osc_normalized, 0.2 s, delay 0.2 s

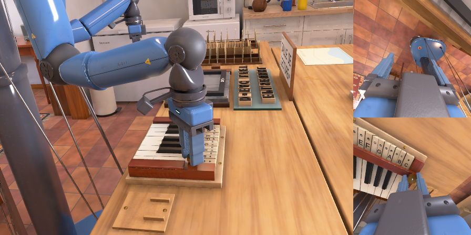R 364 -426 951, -1 0 -100, 30 -95 0, 25. L 300 300 1010, 0 0 -100, 0 -100 0, 94. Base. Camera 267 -950 1294, 12 89 -43, 98 -17 -9

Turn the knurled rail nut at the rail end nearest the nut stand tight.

[-0.002, 0.002, -0.001, 0.000, 0.000, -0.665, 0.73, 0.000, 0.000, 0.000, 0.000, 0.000, 0.000, -1.00, 0.000, 0.000, 0.000]
